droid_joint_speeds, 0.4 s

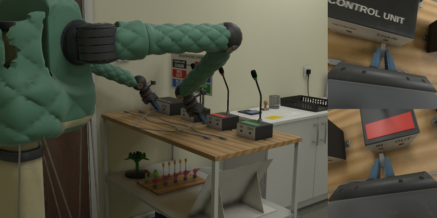R joints 94 24 -125 91 48 -60 -73, 925 -113 43, 59 -19 -78, -30 -95 0, 14. L joints 83 39 -107 70 -106 31 28, 1055 299 42, 59 -19 -79, -30 -95 1, 14. Torso joints 764. Base. Camera -907 -1302 529, 77 61 -19, 62 -78 0

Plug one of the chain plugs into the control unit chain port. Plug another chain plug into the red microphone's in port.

[0.00, 0.00, 0.00, -0.01, 0.00, 0.00, 0.00, 1.00, 0.00, 0.00, 0.00, 0.00, 0.00, 0.00, -0.01, 1.00, 0.000, 0.000, 0.000, 0.000]
